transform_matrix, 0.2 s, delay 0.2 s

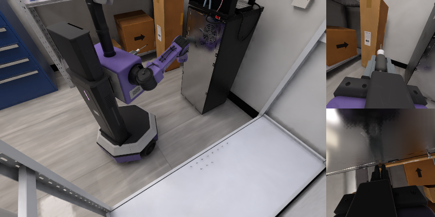R 753 -66 672, 87 46 20, 10 23 -97, 7. L 488 300 558, 100 0 0, 0 -100 -5, 29. Base. Camera -403 -727 1312, 51 41 -76, 60 -80 -3
right matrix: 0.488 0.100 0.867 0.753 -0.859 0.231 0.456 -0.066 -0.155 -0.968 0.199 0.672; gripper: 0.007
left matrix: -0.001 0.002 1.000 0.488 -0.051 -0.999 0.002 0.300 0.999 -0.051 0.001 0.558; gripper: 0.029
base: 0.000 0.000 0.000

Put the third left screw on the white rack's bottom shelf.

right matrix: 0.492 0.099 0.865 0.749 -0.857 0.231 0.461 -0.064 -0.154 -0.968 0.198 0.672; gripper: 0.000
left matrix: -0.003 0.002 1.000 0.488 -0.051 -0.999 0.002 0.300 0.999 -0.051 0.003 0.559; gripper: 0.020
